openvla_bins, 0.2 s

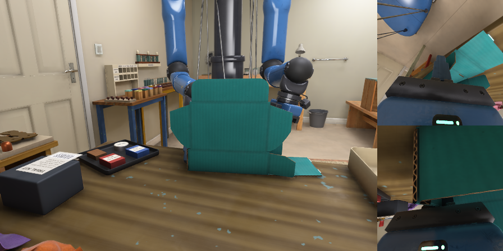R 5 94 661, -9 90 -42, 99 2 -17, 13. L 272 45 735, -24 94 25, 27 31 -91, 0. Base. Camera 288, -2 -97 -26

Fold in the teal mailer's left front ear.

128 128 128 128 128 128 17 127 137 112 135 106 119 0 128 128 128
